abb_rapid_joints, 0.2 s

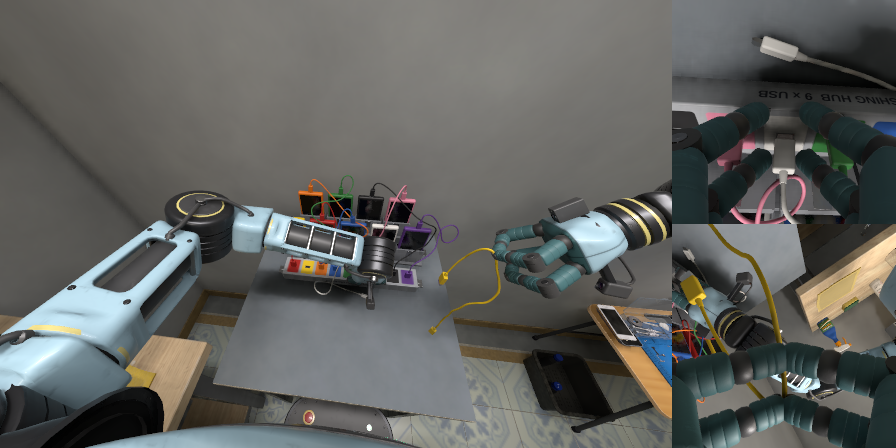R joints 32 91 -23 123 146 -78 -123, 332 -202 328, -16 78 -60, -84 21 50, 0, tips 19 -3 107, 19 5 108, -19 5 108, -19 -5 108. L joints 79 9 -105 94 -124 76 -172, 453 -33 54, 35 3 -94, -7 100 0, 18, tips 19 17 132, 19 -17 131, -19 -16 132, -19 16 132. Torso joints 743. Base. Camera 132 8 622, 66 9 -75, 13 -99 0
T_ROB_R: MoveAbsJ [32.3,91.3,-23.2,122.7,145.5,-77.8,-123.1], vmax, fine, tool0;
T_ROB_R: g_MoveTo 0.0;
T_ROB_R: Set_thumb [18.6,-3.4,106.9];
T_ROB_R: Set_index [18.6,5.1,107.7];
T_ROB_R: Set_middle [-18.6,5.0,108.2];
T_ROB_R: Set_ring [-18.6,-5.4,108.4];
T_ROB_L: MoveAbsJ [78.6,9.3,-105.1,94.5,-124.3,76.2,-171.7], vmax, fine, tool0;
T_ROB_L: g_MoveTo 18.2;
T_ROB_L: Set_thumb [19.0,17.3,131.5];
T_ROB_L: Set_index [18.6,-17.1,130.9];
T_ROB_L: Set_middle [-18.6,-16.1,131.8];
T_ROB_L: Set_ring [-18.6,16.2,131.6];
Set_torso [743.5];
Set_base [0.0,0.0,0.0];

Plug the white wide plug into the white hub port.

T_ROB_R: MoveAbsJ [32.1,91.7,-23.4,122.9,145.6,-77.5,-123.6], vmax, fine, tool0;
T_ROB_R: Set_thumb [18.6,12.4,90.2];
T_ROB_R: Set_index [18.6,-17.9,78.6];
T_ROB_R: Set_middle [-18.6,-18.4,78.4];
T_ROB_R: Set_ring [-18.6,18.3,78.4];
T_ROB_L: MoveAbsJ [82.4,9.6,-107.5,95.9,-121.3,73.7,-172.8], vmax, fine, tool0;
T_ROB_L: g_MoveTo 21.3;
T_ROB_L: Set_thumb [19.0,19.2,131.5];
T_ROB_L: Set_index [18.6,-17.6,130.8];
T_ROB_L: Set_middle [-18.6,-18.2,131.9];
T_ROB_L: Set_ring [-18.6,18.0,131.6];
Set_torso [745.4];
